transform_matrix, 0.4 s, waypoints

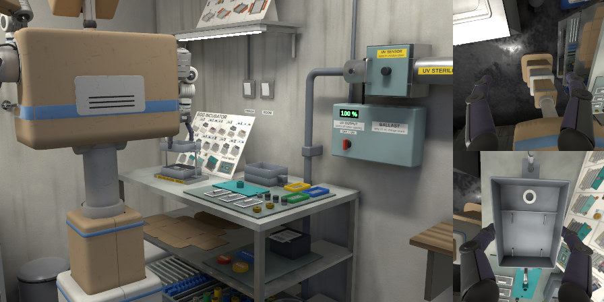R 409 -499 155, 14 4 -99, 23 -97 -1, 103, tips 0 -61 147, 0 59 147. L 430 124 398, 1 0 -100, -1 -100 0, 126, tips 0 75 146, 0 -74 147. Base. Camera -1223 432 458, 80 -58 -18, -59 -81 -1
right matrix: 0.964 0.226 0.142 0.409 0.222 -0.974 0.043 -0.499 0.148 -0.010 -0.989 0.155; gripper: 0.103; thumb: 0.000 -0.061 0.147; index: 0.000 0.059 0.147
left matrix: 1.000 -0.011 0.005 0.430 -0.011 -1.000 -0.003 0.124 0.005 0.003 -1.000 0.398; gripper: 0.126; thumb: 0.000 0.075 0.146; index: 0.000 -0.074 0.147
base: 0.000 0.000 0.000

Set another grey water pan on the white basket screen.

right matrix: 0.963 0.225 0.149 0.409 0.222 -0.974 0.038 -0.499 0.154 -0.003 -0.988 0.101; gripper: 0.089; thumb: 0.000 -0.026 0.146; index: 0.000 0.008 0.140
left matrix: 1.000 -0.010 0.003 0.430 -0.010 -1.000 -0.004 0.124 0.003 0.004 -1.000 0.398
